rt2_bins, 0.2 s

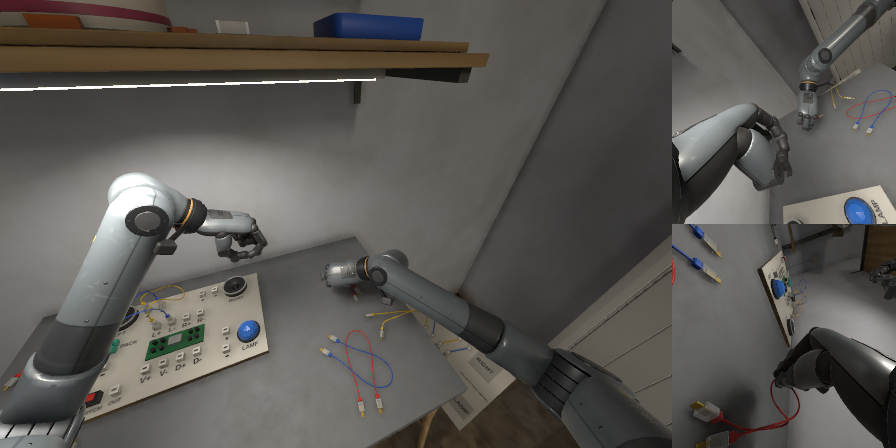R 601 16 914, 55 30 -78, -26 95 18, 0, tips 16 42 125, 24 51 125, 6 48 125, -14 43 56. L 504 195 1116, 7 -8 -99, -57 81 -11, 0, tips 17 -39 107, 24 -50 108, 6 -45 65, -13 -42 58. Base. Head 0 36. Camera 138 1 1471, 81 0 -59, 0 -100 0

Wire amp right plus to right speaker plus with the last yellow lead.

0 120 131 123 128 128 128 255 128 128 128 128 128 128 128 128 128 128 128 128 128 128 128 128 129 127 255 128 128 128 128 128 128 128 128 128 128 128 128 128 128 128 128 128
